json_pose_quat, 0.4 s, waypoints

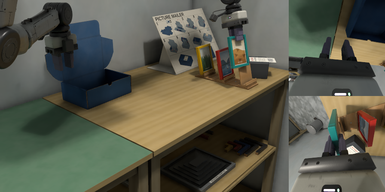R 17 -581 207, -29 7 -95, 95 -12 -30, 14. L 279 73 179, 0 -1 -100, 9 -100 1, 32. Base. Camera -703 603 488, 68 -63 -37, -68 -73 -2
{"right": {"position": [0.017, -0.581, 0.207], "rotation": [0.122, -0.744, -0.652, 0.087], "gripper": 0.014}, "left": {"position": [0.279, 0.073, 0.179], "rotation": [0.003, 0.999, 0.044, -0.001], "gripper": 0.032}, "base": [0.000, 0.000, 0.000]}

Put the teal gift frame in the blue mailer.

{"right": {"position": [0.121, -0.455, 0.214], "rotation": [0.225, -0.857, -0.460, 0.062], "gripper": 0.000}, "left": {"position": [0.279, 0.074, 0.179]}}
